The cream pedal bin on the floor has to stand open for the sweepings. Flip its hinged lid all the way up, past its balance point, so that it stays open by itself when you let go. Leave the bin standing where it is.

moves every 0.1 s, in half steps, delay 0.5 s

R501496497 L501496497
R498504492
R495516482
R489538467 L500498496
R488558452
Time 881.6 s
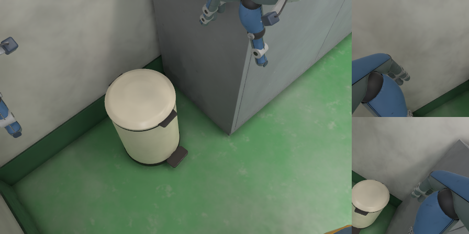C561 R526659392500600500435500576154t526483696i537667699m507668700r478668694e561485360 L392649345500600500565500424153t526517696i537333698m507332700r478331694e425494254

R485580438503498501500
R487596430
R490606426504496503500
R492610427502494504500
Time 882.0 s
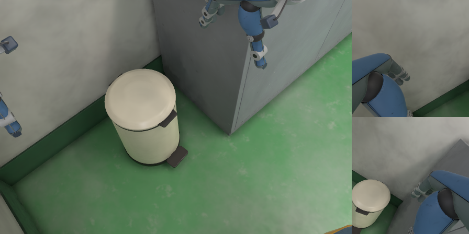C561 R525662390500600500435500576154t526483696i537667698m507668700r478668694e559488361 L392649345500600500565500424153t526517696i537333699m507332700r478331694e425493254

R496612429502494504500
R497612431502494504500
R498614433505494504500
R500614436505494504500
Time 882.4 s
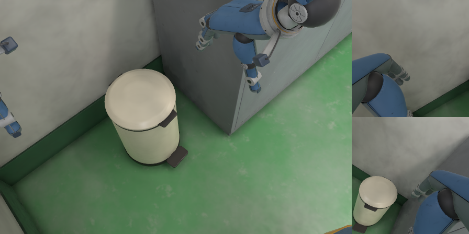C561 R523677379500600501434499575154t526483696i537667698m507668700r478668694e548504363 L392649345500600500565500424153t526517696i537333698m507332700r478331694e425493254

R500614436505494504500
R501614438503494505500
R501616438503494505500
R502616440502494504500
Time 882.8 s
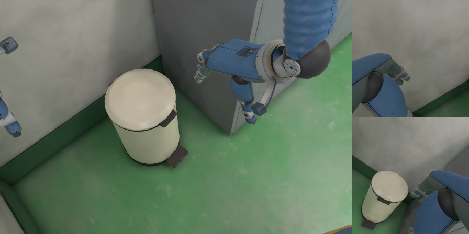C561 R522697367498600503432497573154t526483696i537667698m507668700r478668694e540528364 L392649345500600500565500424153t526517696i537333699m507332700r478331694e425493254

R501618443504494503500
R500616445504496503500
R498618446504496503500
R496618450
